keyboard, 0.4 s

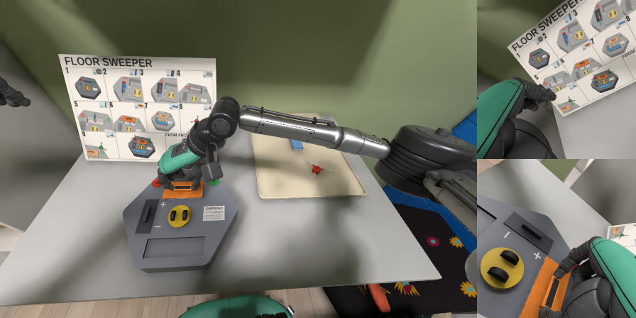R -128 378 241, -2 100 0, -100 -2 -5, 24, tips 15 21 124, 15 75 125, 7 45 63, -10 42 56, -22 41 51. L -353 164 210, 0 100 0, 13 0 -99, 96, tips 15 12 123, 21 -106 124, 4 -106 125, -13 -107 122, -28 -104 102. Base. Head -7 37. Camera 448, 2 75 66, 100 -2 0

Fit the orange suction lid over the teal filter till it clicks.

R> r11 x15
